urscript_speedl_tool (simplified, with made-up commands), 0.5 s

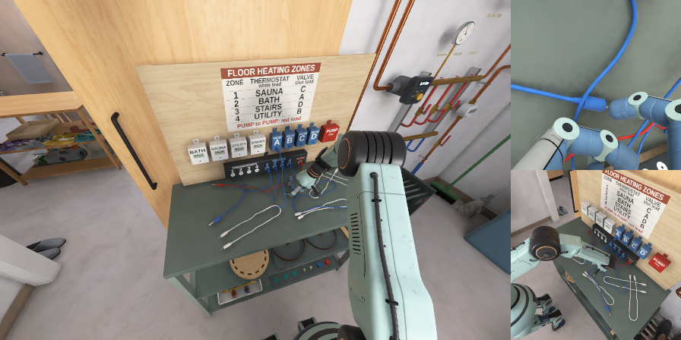R 191 662 575, -44 90 4, -89 -44 8, 32, tips 0 28 101, 19 11 132, -19 11 133. Base. Camera 685, 0 66 75, 100 0 0

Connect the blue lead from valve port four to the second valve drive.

speedl(in_tool([0.002, -0.021, 0.034, 0.00, 0.00, 0.00]), a=5)
rq_move(197)
set_thumb([0.000, 0.000, 0.002])
set_index([0.000, 0.000, 0.000])
set_middle([0.000, 0.000, 0.000])
set_base([0.000, 0.000, 0.000])
